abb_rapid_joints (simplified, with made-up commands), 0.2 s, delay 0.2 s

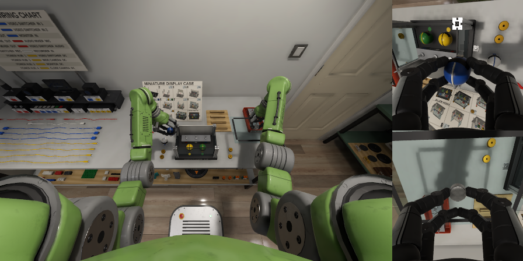R joints 17 12 65 33 56 -143 -51, 568 -346 222, 0 0 -100, 0 100 0, 20, tips 18 -17 145, 18 19 146, -18 5 141, -18 -4 141. L joints 4 2 54 62 129 163 22, 531 145 208, -1 -34 -94, 1 94 -34, 27, tips 19 21 146, 18 -22 146, -18 -22 146, -18 21 146. Torso joints 782. Base. Head 0 55. Camera 107 -1 818, 57 0 -82, 0 -100 0
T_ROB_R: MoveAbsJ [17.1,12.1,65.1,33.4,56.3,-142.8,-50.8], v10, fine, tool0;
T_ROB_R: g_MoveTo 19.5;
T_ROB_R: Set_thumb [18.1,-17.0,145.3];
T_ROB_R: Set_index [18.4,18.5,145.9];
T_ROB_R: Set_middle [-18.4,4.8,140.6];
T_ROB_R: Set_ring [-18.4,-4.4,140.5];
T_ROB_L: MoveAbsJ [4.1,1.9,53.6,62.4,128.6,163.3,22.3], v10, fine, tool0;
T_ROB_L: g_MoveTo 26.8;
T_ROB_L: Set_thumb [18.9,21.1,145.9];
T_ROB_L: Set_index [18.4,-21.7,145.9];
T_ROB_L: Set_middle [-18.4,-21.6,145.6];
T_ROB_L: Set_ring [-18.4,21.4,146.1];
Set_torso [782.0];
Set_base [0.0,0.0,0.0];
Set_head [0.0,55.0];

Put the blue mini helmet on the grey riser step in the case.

T_ROB_R: MoveAbsJ [17.1,12.2,65.3,33.2,56.6,-143.1,-50.6], v10, fine, tool0;
T_ROB_R: g_MoveTo 4.9;
T_ROB_R: Set_thumb [18.1,17.5,124.3];
T_ROB_R: Set_index [19.4,-31.4,108.9];
T_ROB_R: Set_middle [-18.4,-27.7,116.5];
T_ROB_R: Set_ring [-18.4,28.2,116.4];
T_ROB_L: MoveAbsJ [-10.4,16.3,32.9,70.8,137.7,152.7,46.1], v500, fine, tool0;
T_ROB_L: g_MoveTo 12.2;
T_ROB_L: Set_thumb [18.7,9.7,142.1];
T_ROB_L: Set_index [18.4,-4.3,139.9];
T_ROB_L: Set_middle [-18.4,-6.3,140.6];
T_ROB_L: Set_ring [-18.4,3.2,139.2];
Set_base [0.0,-0.1,0.0];
Set_head [-0.2,55.0];
